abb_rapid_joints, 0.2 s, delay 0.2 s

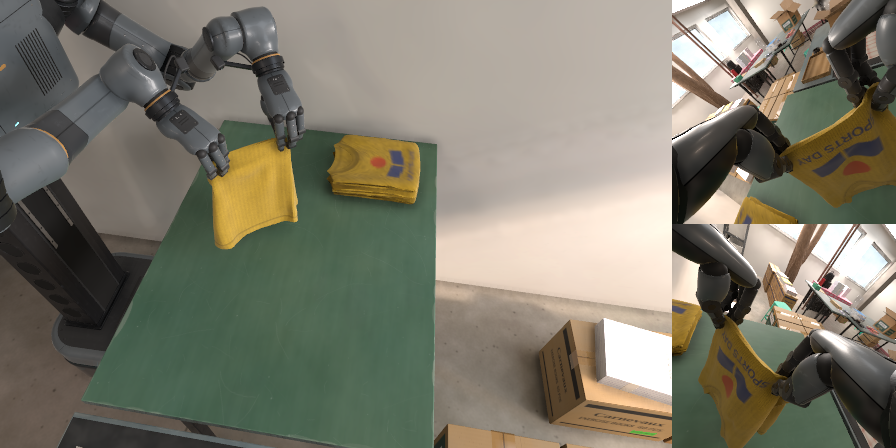R joints 85 55 -87 136 48 -98 134, 495 -45 262, 16 9 -98, 85 -51 9, 2, tips 18 33 124, 24 52 125, 6 53 125, -13 48 121. L joints 38 20 -20 106 46 -87 -5, 602 41 263, 6 -7 -100, -61 78 -9, 2, tips 13 -35 124, 24 -53 125, 6 -54 126, -13 -47 121. Torso joints 664. Base. Camera 799 -641 858, -7 62 -78, 99 14 2
T_ROB_R: MoveAbsJ [85.2,55.1,-87.0,135.8,47.8,-97.5,134.0], vmax, fine, tool0;
T_ROB_R: g_MoveTo 2.4;
T_ROB_R: Set_thumb [18.5,33.4,124.0];
T_ROB_R: Set_index [23.9,51.5,125.3];
T_ROB_R: Set_middle [5.6,53.1,125.4];
T_ROB_R: Set_ring [-12.6,48.0,121.2];
T_ROB_L: MoveAbsJ [38.3,20.5,-19.8,106.3,46.4,-86.9,-5.1], vmax, fine, tool0;
T_ROB_L: g_MoveTo 2.1;
T_ROB_L: Set_thumb [13.1,-34.9,123.8];
T_ROB_L: Set_index [24.0,-53.0,125.4];
T_ROB_L: Set_middle [5.6,-54.1,125.8];
T_ROB_L: Set_ring [-12.6,-47.4,121.3];
Set_torso [663.5];
Set_base [0.0,0.0,0.0];

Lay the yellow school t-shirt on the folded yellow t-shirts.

T_ROB_R: MoveAbsJ [85.3,55.9,-87.2,135.9,46.3,-95.8,131.3], vmax, fine, tool0;
T_ROB_R: g_MoveTo 0.0;
T_ROB_R: Set_thumb [23.0,76.4,100.2];
T_ROB_R: Set_index [21.7,24.6,111.5];
T_ROB_R: Set_middle [5.6,39.1,117.9];
T_ROB_R: Set_ring [-12.2,48.0,120.8];
T_ROB_L: MoveAbsJ [37.6,20.7,-19.2,107.5,45.3,-87.1,-3.3], vmax, fine, tool0;
T_ROB_L: g_MoveTo 0.0;
T_ROB_L: Set_thumb [23.2,-78.8,99.5];
T_ROB_L: Set_index [22.0,-26.9,111.5];
T_ROB_L: Set_middle [5.6,-39.2,117.7];
T_ROB_L: Set_ring [-13.1,-48.1,121.1];
